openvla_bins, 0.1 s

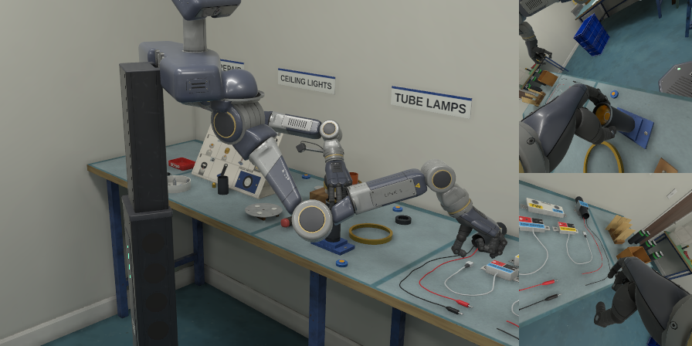R 518 200 1515, 0 95 32, 100 2 -8, 34, tips 15 13 111, 15 81 112, 7 43 74, -10 40 66, -21 39 59. L 229 102 1995, 3 95 30, -9 -30 95, 40, tips 15 -20 124, 24 -75 125, 6 -76 125, -10 -42 56, -22 -41 52. Base. Camera 858, 0 -95 -31

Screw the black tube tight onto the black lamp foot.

128 128 128 128 128 128 92 128 128 128 128 128 128 128 128 128 128 128 128 128 128 128 128 128 128 128 167 140 68 128 128 128 128 128 128 128 128 128 128 128 128 128 128 128 128 128 128
